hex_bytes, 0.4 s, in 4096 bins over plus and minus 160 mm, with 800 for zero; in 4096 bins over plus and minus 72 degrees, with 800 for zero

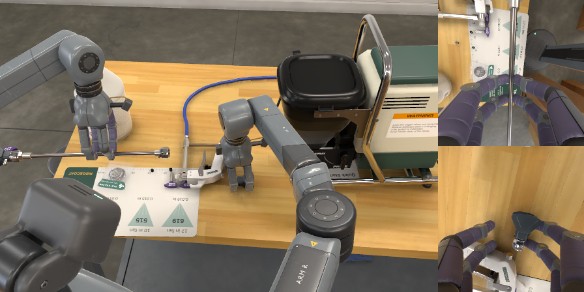R 31 1067 858, 4 100 9, 17 8 -98, 70, tips 22 -40 176, 22 49 175, -22 40 176, -22 -40 175. L -315 861 772, 0 98 -18, 0 -18 -98, 3, tips 22 11 175, 22 -11 175, -22 -12 175, -22 11 175. Camera 1090, -2 74 67, 100 2 0

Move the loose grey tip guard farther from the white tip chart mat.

8057F37578008008004FC8006F18028009197FE80090C80E8006EE80E800800800800800800FFF800800800800800800800800800800800800
